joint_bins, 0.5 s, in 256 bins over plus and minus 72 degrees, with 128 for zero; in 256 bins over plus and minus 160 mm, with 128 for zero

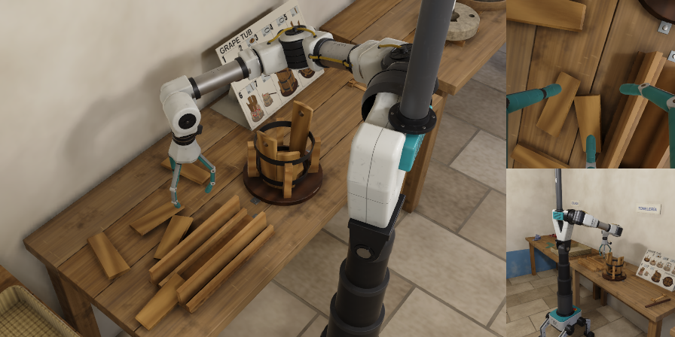R joints 67 32 -85 81 -110 79 78, 550 -92 114, 3 1 -100, -88 47 -2, 98, tips 0 -56 200, 48 28 200, -48 28 200. Torso joints 522. Base. Camera -142 960 1459, 30 -64 -71, -91 -42 0

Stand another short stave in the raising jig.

126 110 129 93 130 123 106 144 128 128 128 128 128 128 128 128 128 128 128 128 128
